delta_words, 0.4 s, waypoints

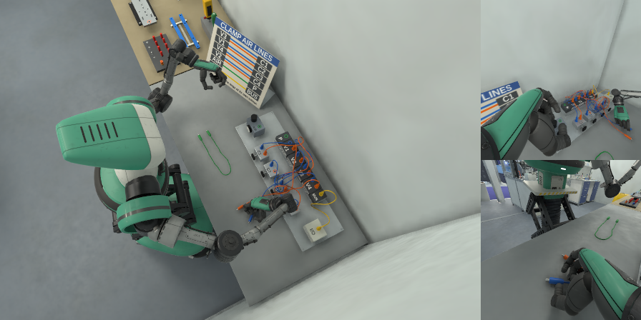R 55 1409 275, -30 86 -40, -79 0 61, 12, tips 17 28 107, 17 67 108, 6 43 75, -10 40 66, -21 39 59. L -97 1101 754, 27 71 -66, -96 20 -18, 12, tips 17 -28 106, 17 -67 108, 7 -44 74, -10 -40 66, -21 -39 59. Base. Camera 1425, 0 93 37, 100 0 0

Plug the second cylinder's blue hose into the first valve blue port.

R left 3 down 9 near 1 cw 3 open 1t500500500i500501501m500500500r500500501l500500500 L right 0 tipaway 0 close 1i500500500m500500500r500500500l501499500 B500500500
